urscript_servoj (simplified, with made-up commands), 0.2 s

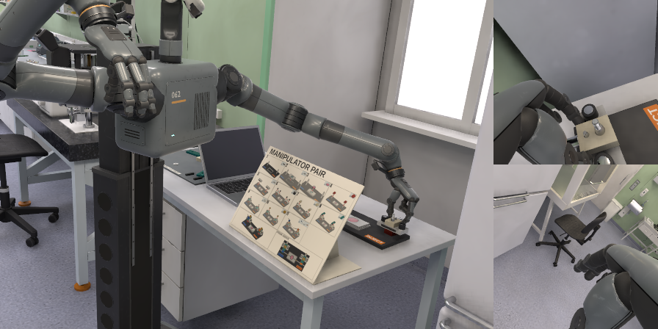R joints 109 142 -75 113 -73 88 -172, 338 -448 531, 0 1 -100, 98 -19 0, 96, tips 17 -13 122, 29 106 123, 6 107 125, -18 107 121. L joints 33 58 -29 54 91 -52 -23, 630 499 65, -7 -21 -98, -99 15 4, 20, tips 16 -21 124, 26 -70 125, 6 -45 63, -14 -43 56. Torso joints 681. Base. Camera 994 -1082 715, -50 81 -31, 84 54 7
right: servoj([1.9000, 2.4770, -1.3119, 1.9637, -1.2797, 1.5339, -3.0105])
right: rq_move(0)
right: set_thumb([0.017, -0.013, 0.122])
right: set_index([0.029, 0.106, 0.123])
right: set_middle([0.006, 0.107, 0.125])
right: set_ring([-0.018, 0.107, 0.121])
left: servoj([0.5742, 1.0056, -0.4997, 0.9475, 1.5897, -0.9002, -0.3964])
left: rq_move(201)
left: set_thumb([0.016, -0.021, 0.124])
left: set_index([0.026, -0.070, 0.125])
left: set_middle([0.006, -0.045, 0.063])
left: set_ring([-0.014, -0.043, 0.056])
set_torso([0.681])
set_base([0.000, 0.000, 0.0000])

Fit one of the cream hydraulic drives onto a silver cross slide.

right: set_index([0.029, 0.106, 0.124])
left: servoj([0.5747, 1.0041, -0.5005, 0.9455, 1.5888, -0.9001, -0.3973])
left: rq_move(195)
left: set_thumb([0.016, -0.019, 0.124])
left: set_index([0.026, -0.072, 0.125])
left: set_middle([0.006, -0.045, 0.064])
left: set_ring([-0.013, -0.042, 0.057])
set_base([0.000, 0.000, -0.0003])
